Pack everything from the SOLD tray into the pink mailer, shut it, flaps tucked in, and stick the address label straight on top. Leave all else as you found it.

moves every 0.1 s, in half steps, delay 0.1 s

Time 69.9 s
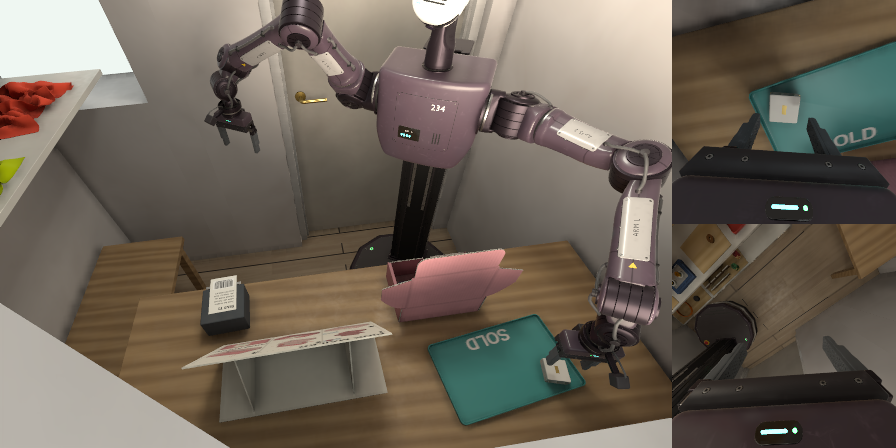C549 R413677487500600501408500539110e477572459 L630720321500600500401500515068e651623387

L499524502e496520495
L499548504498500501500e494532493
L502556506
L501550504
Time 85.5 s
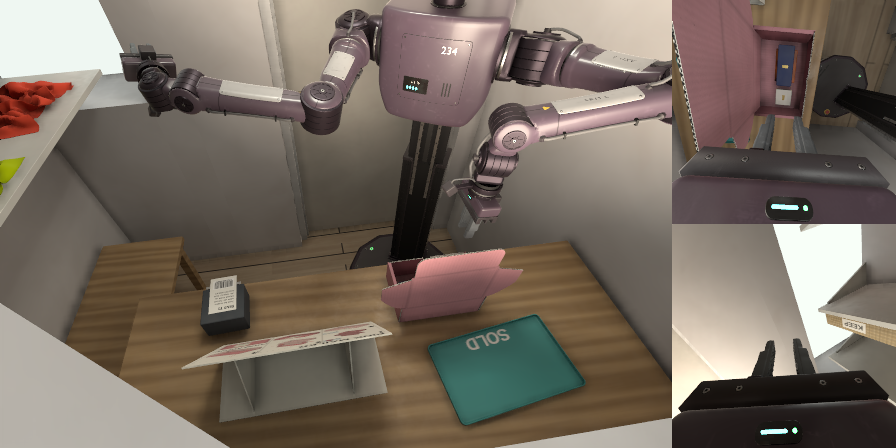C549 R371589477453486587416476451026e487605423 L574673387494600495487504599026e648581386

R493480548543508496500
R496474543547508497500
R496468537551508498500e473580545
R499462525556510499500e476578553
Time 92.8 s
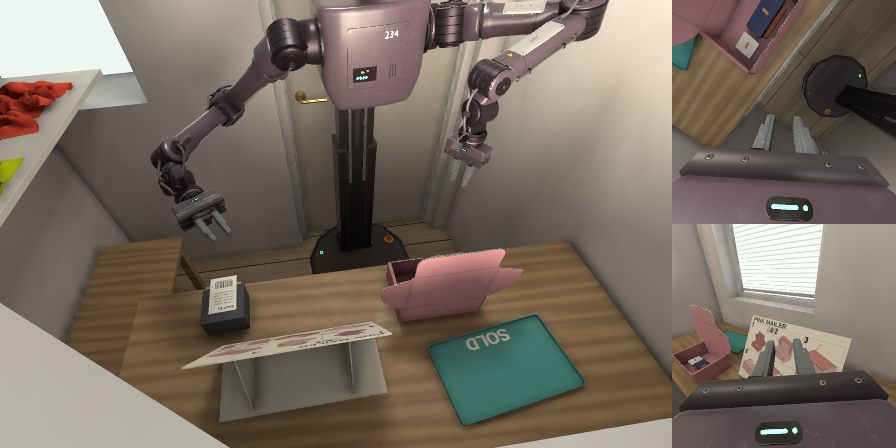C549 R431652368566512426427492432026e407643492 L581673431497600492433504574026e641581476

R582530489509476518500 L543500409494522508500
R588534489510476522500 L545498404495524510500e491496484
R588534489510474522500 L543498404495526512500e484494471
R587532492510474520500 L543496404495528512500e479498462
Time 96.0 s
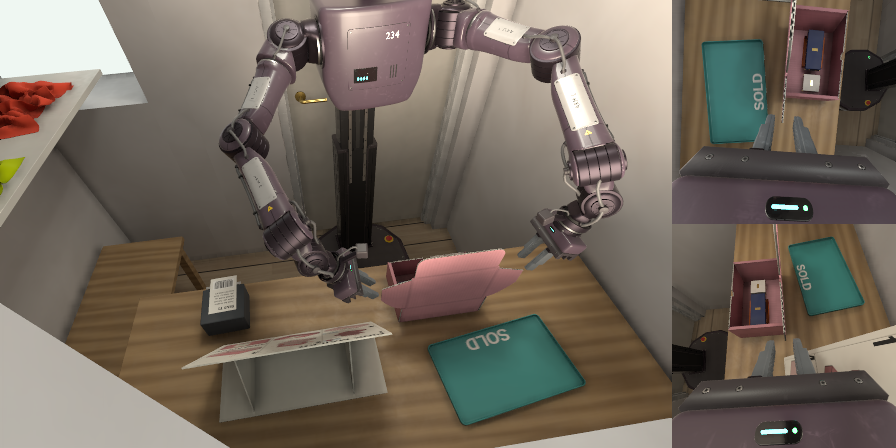C549 R516689356564577508514500401026e440622417 L606682367466594495487501599026e617589445

R531536506 L482546501
R529534508 L482542503
R525526507 L487534504
R512514507 L491518505
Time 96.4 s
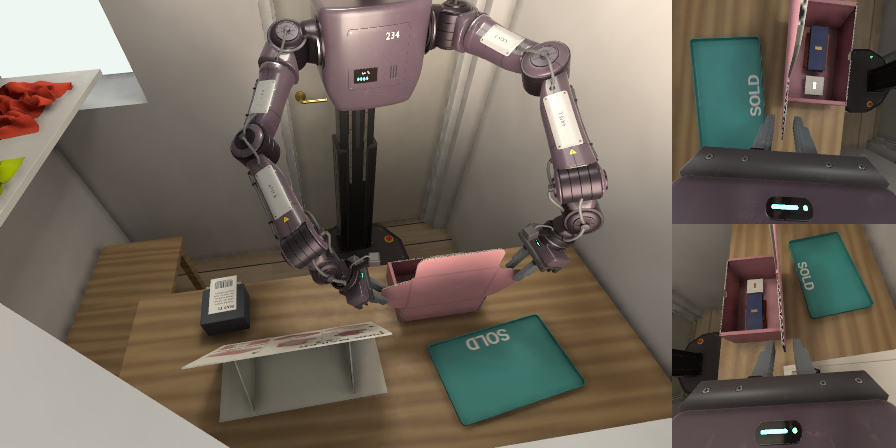C549 R523697356564577509514500401026e447625416 L602692367466594496487500599026e613596443

hold
hold
R499498504499500498475 L500498506500500500474
L499498504
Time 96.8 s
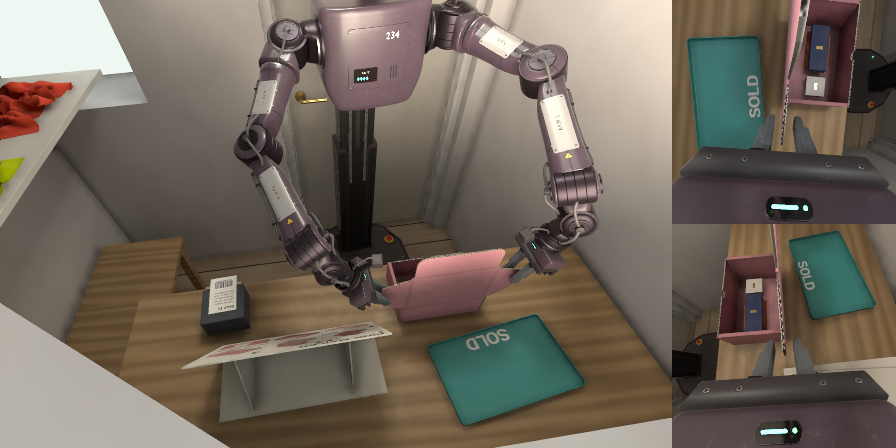C549 R523699356564576508514499401026e448626416 L602693367466594495487500599026e612598442

hold
hold
hold
hold
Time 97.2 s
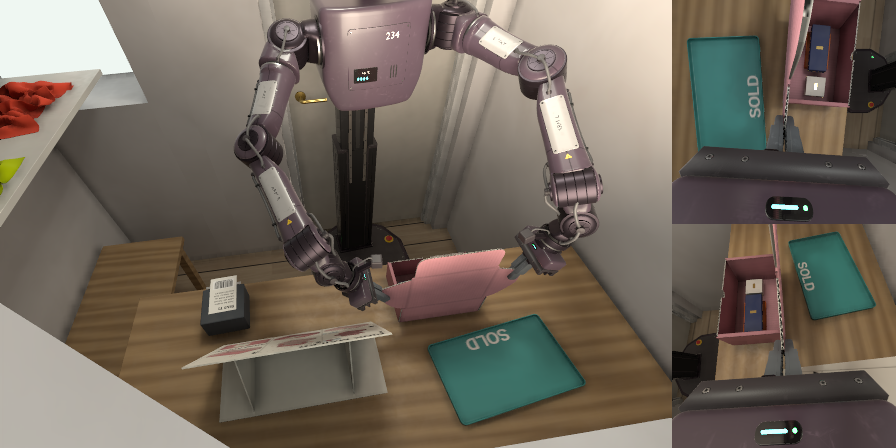C549 R524699356564576508514499401003e448626416 L602693366466594495487500599003e612598442

hold
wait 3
R499494504 L498496509
hold
hold
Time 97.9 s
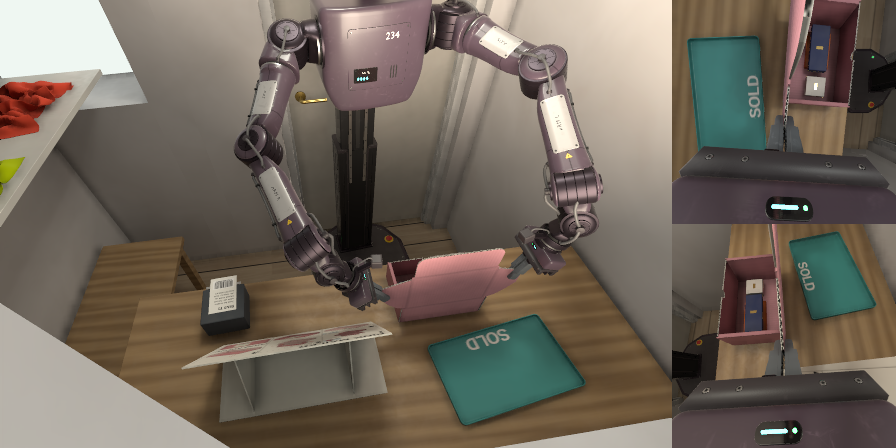C549 R524699356564576508514499401002e448626416 L602693367466594495487500599002e613597443

R497496505
hold
R497498505500502500500 L498498507500498500500
R498498509500510500500 L498498509499490498500e505494505
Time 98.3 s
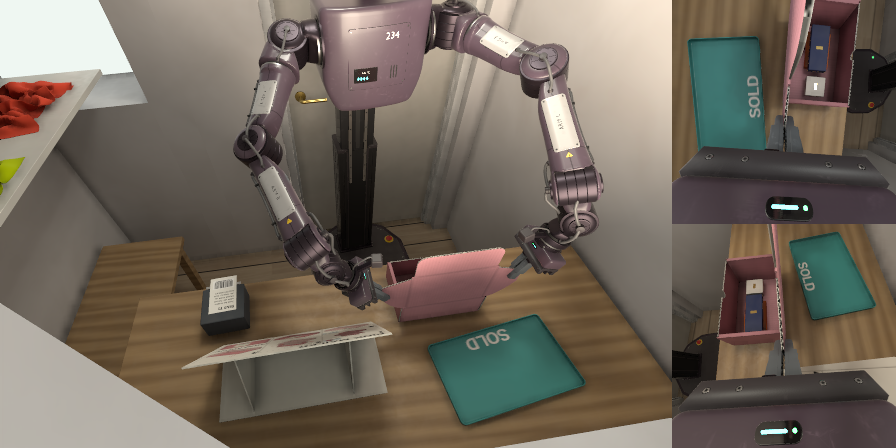C549 R523699356564576508513500401002e448626416 L602693367466594495486500599002e613597443

R500498515498520501500 L498498513500482500500e518496512
R500498521498528501500 L495498518498472501500
R500498523498534499500 L493498521498466501500
R502498522498536499500 L493498521498464501500
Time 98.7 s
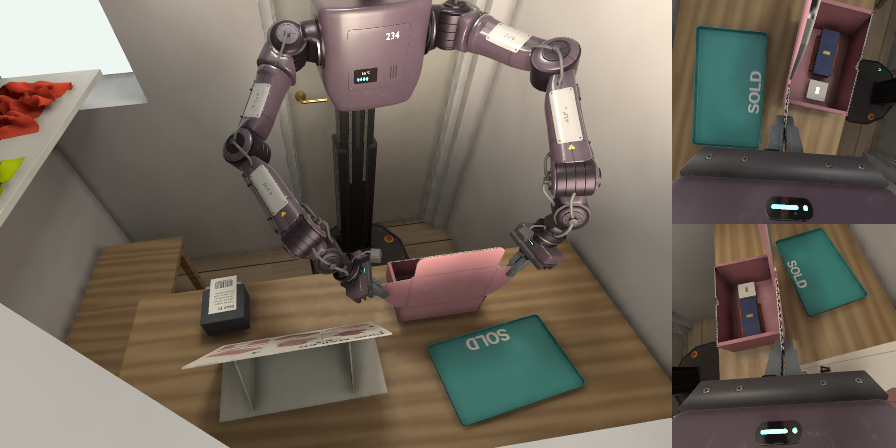C549 R523699359564577496496499400002e439631421 L601693369468594488470502595003e620596447

R504498522498536499500 L493500519499464502500
R506498521498536499500 L492500517499464502500
R506500521497536497500 L490500515497462503500
R508500521497536497500 L488500516497462503500
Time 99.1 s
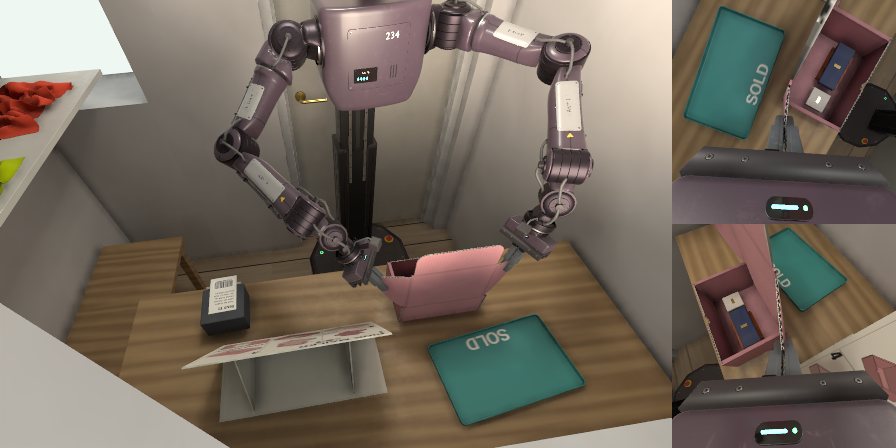C549 R524699364560576475465497406002e428638433 L600693372473594477441503581002e630598458

R508500521497536497500 L488500518497464503500
R510500520495536495500 L488500518494466502500
R510502520495536495500 L488502516494464502500e514508519
R512502520495534495500e502520522 L488502516493464504500e511506516
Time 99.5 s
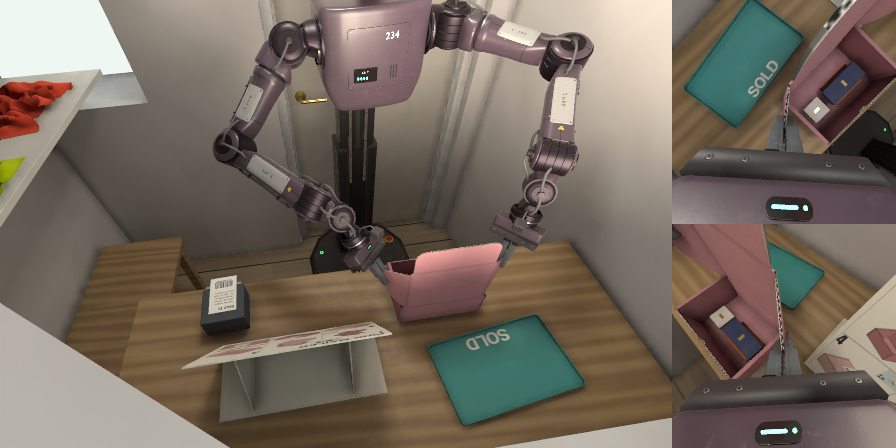C549 R526699368552573456440495420002e425643440 L597694376480592467421505561002e635600464

R512502520493534496500e508516521 L487502514493466504500
R514504519492534494500 L485502515493466504500
R514506519492534494500 L485504515491464505500
R515506516492534494500 L485504515489466505500
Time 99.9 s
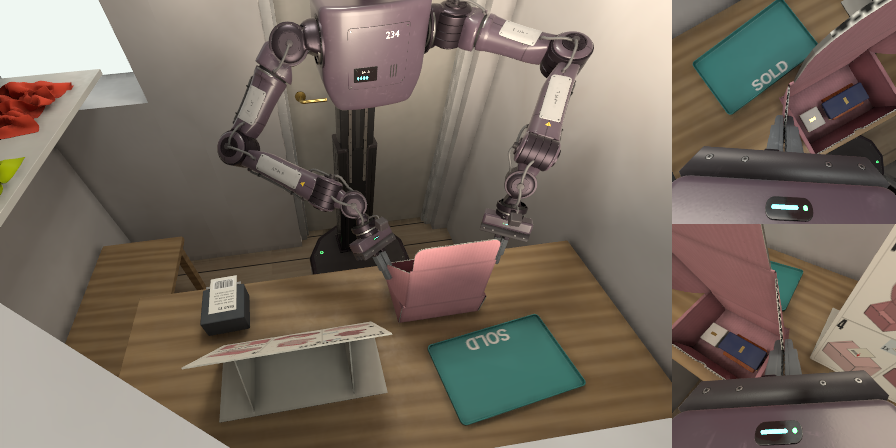C549 R529700372540569439420493440002e427648445 L595694379489590457407506537002e638602468

R515506516491534492500 L484506515489466505500
R515508516490534493500 L483506513487466506500
R515508516489532491500 L483508513485468506500
R515510515487532491500 L484508515485468506500
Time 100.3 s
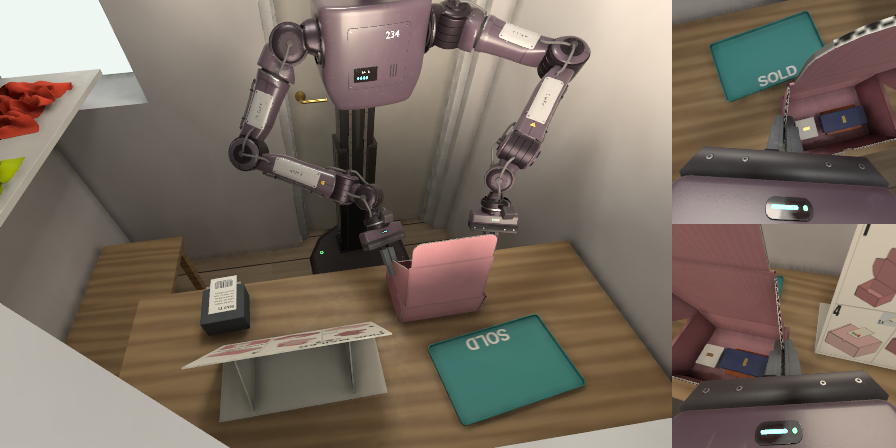C549 R532702375526561425407495464002e434652445 L591696381499585447401505511002e639606471

R515510515487530489500e568514474 L485510515483470507500
R515514515483528490500 L485512515479472508500e500520508
R513516515480526489500 L486516516475474507500e501520510
R507518517474518491500 L488520518470484504500e502522516
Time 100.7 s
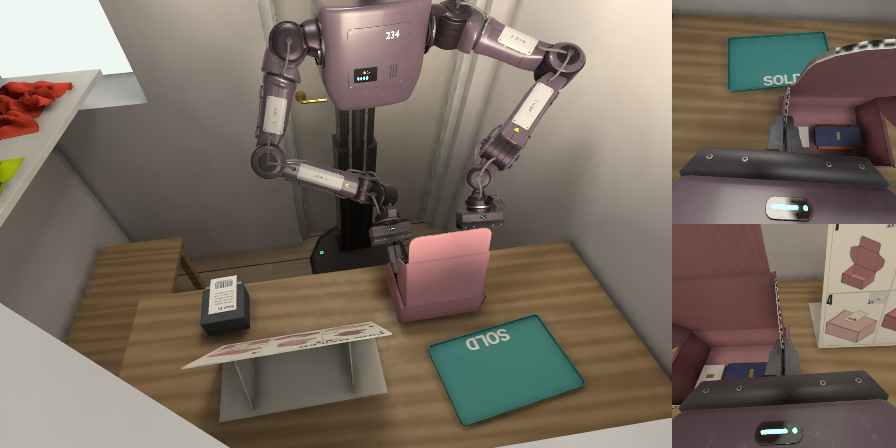C549 R535705378513549414401500486002e450655441 L588699384508576436401500487003e639611473

R502520516469510492500 L491522521467492501500e499522511
R499522513467504495500 L494524523466498497500e493520496
R496522509468500499500e539526541 L496526522467502495500e484528486
R494520508473498499500e529524544 L499522517473504493500e480536487
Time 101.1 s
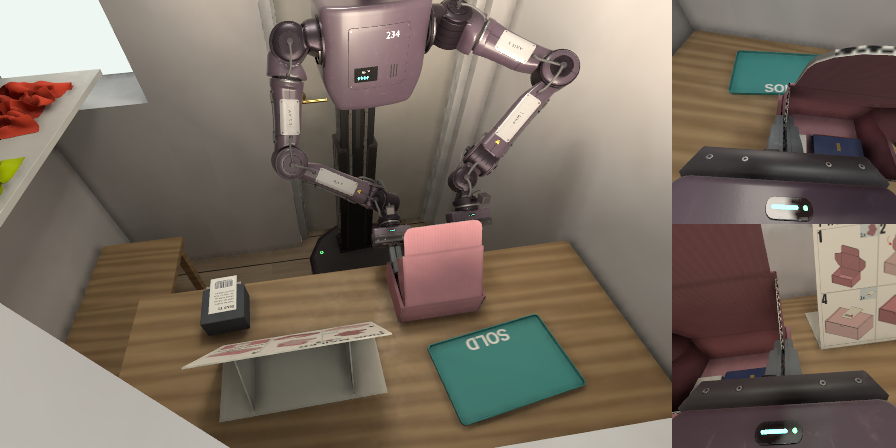C549 R535710381511526404401502489002e460660447 L588704388512558419401498484003e637616473

R492516509477496500500e522518533 L498518513479506493512e481534491
R495508504486498502500e516510518 L498510509488504495500e488522495
hold
L499500502
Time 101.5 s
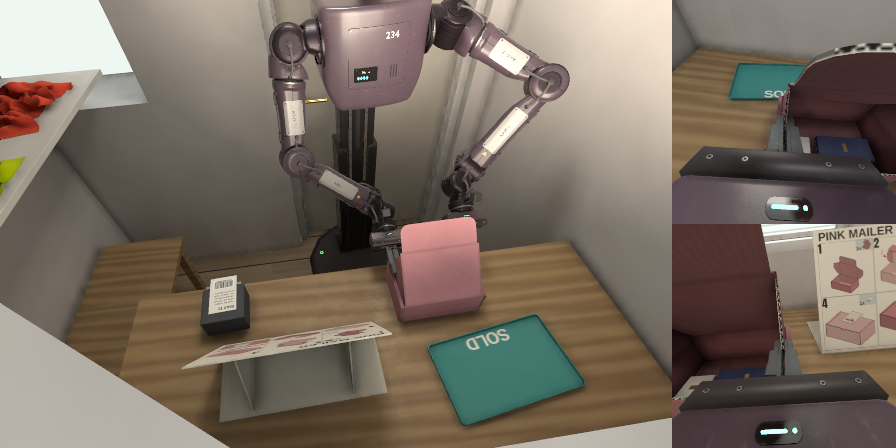C549 R535712382513516402401500486002e463663452 L588706390512549413401500486005e635620471

hold
hold
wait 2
R496498501
R496500499 L497496497
